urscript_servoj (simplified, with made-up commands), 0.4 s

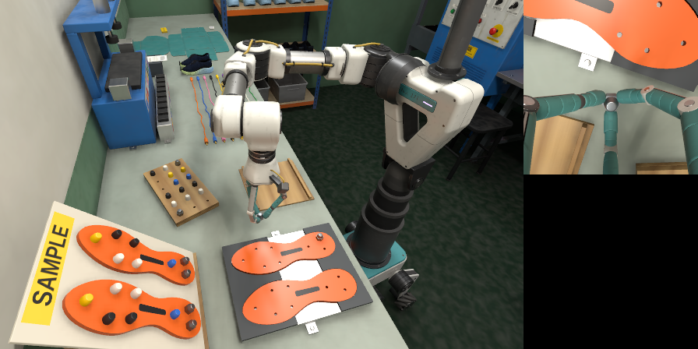R joints 100 24 -90 87 -86 92 -95, 547 0 918, 0 0 -100, 93 -36 0, 13, tips 0 -12 199, 12 7 199, -11 7 199. Torso joints 277. Base. Camera 777 452 1529, -34 -66 -67, -90 44 2
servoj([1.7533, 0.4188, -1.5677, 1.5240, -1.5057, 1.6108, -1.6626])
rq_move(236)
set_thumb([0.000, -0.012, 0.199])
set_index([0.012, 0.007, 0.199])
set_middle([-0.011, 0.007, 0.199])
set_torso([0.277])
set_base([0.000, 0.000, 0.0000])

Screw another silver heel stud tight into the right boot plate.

servoj([1.7504, 0.2239, -1.5566, 1.6305, -1.4901, 1.6004, -1.9815])
rq_move(254)
set_thumb([0.000, -0.005, 0.197])
set_index([0.002, 0.001, 0.196])
set_middle([-0.001, 0.001, 0.196])
set_torso([0.278])
set_base([0.000, 0.000, -0.0002])
